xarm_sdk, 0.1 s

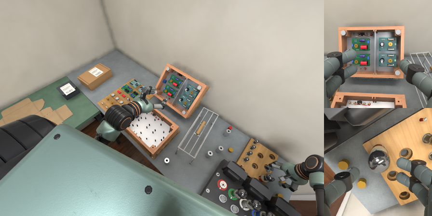R 443 -441 940, 0 0 -100, 69 72 0, 51, tips 0 -34 145, 12 34 146, -12 34 146. L 472 219 1193, 90 -20 -38, -25 -96 -10, 59, tips 0 39 146, 12 -37 147, -12 -37 147. Base. Camera 116 30 1681, 51 24 -83, 43 -90 0
right.set_servo_cartesian([442.6, -440.8, 940.3, 179.9, 0.0, 136.0])
right.set_gripper_position(344)
right.move_thumb(0.0, -34.4, 145.0)
right.move_index(11.5, 33.7, 146.5)
right.move_middle(-11.5, 33.6, 146.3)
left.set_servo_cartesian([471.6, 218.9, 1192.5, -165.0, -67.0, -28.4])
left.set_gripper_position(399)
left.move_thumb(0.0, 38.8, 145.5)
left.move_index(11.5, -37.5, 146.9)
left.move_middle(-11.5, -37.5, 146.9)
base.move(0.0, 0.0, 0.0)

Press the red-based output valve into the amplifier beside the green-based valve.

right.set_servo_cartesian([442.2, -440.8, 922.2, 179.9, 0.0, 136.4])
right.move_thumb(0.0, -34.7, 145.0)
right.move_index(11.5, 33.7, 146.2)
right.move_middle(-11.5, 33.7, 146.2)
left.set_servo_cartesian([472.0, 218.9, 1192.3, -165.0, -67.1, -28.4])
left.set_gripper_position(401)
left.move_thumb(0.0, 38.8, 146.2)
left.move_index(11.5, -37.8, 146.9)
left.move_middle(-11.5, -37.8, 146.9)
